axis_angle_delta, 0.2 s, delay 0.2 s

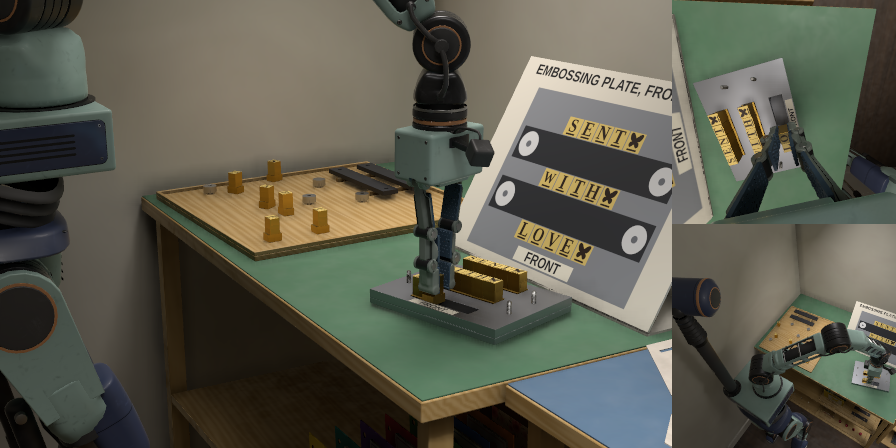R 404 -389 55, 0 1 -100, -96 -29 0, 15. Base. Camera -292 -1476 498, 44 85 -28, 89 -46 -2

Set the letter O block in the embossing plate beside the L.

position: 0.0 0.1 -0.7; rotation: -0.87 -0.49 0.05 0.1; gripper: 3.0
base: 0.0 0.0 0.0
